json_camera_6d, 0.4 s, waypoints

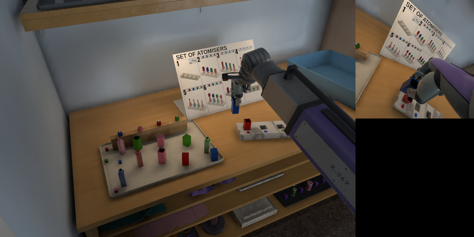R 222 -68 948, 5 82 57, -4 -57 82, 18, tips 15 29 122, 24 62 123, 6 63 123, -8 28 65, -17 31 56. Base. Camera 1466, -5 -82 -57
{"arm": {"position": [0.222, -0.068, 0.948], "rotation": [-0.998, 0.060, -0.006, -0.040, -0.572, 0.819], "gripper": 0.018, "thumb": [0.015, 0.029, 0.122], "index": [0.024, 0.062, 0.123], "middle": [0.006, 0.063, 0.123], "ring": [-0.008, 0.028, 0.065], "little": [-0.017, 0.031, 0.056]}, "base": [0.000, 0.000, 0.000]}

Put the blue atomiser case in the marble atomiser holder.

{"arm": {"position": [0.333, -0.044, 0.977], "rotation": [-0.998, 0.056, 0.001, -0.031, -0.572, 0.820], "gripper": 0.004, "thumb": [0.018, 0.054, 0.112], "index": [0.022, 0.049, 0.119], "middle": [0.005, 0.051, 0.118], "ring": [-0.008, 0.029, 0.063], "little": [-0.017, 0.031, 0.057]}, "base": [0.000, 0.000, 0.000]}
